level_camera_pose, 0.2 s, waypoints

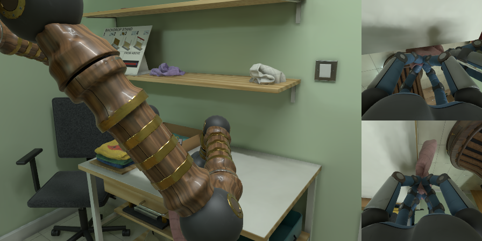R 27 547 947, -24 94 25, -97 -20 -16, 6, tips 0 -14 175, 9 1 173, 1 12 174, -10 -4 174. L -41 546 1000, 30 94 -17, 95 -28 14, 5, tips 0 13 175, 10 3 173, -2 -12 174, -12 0 175. Base. Camera 617, -1 28 96, 100 4 0
R507637487476594525403480484006t500500500i500500500m500500500r500500500 L490637500530594483595472514005t500500500i500500500m500500500r500500500 B500500500

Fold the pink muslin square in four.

R510640490476594525404480484000t500514491i477499484m499477484r522504484 L493640504530594483595472514000t500485490i478496485m502524483r525500482
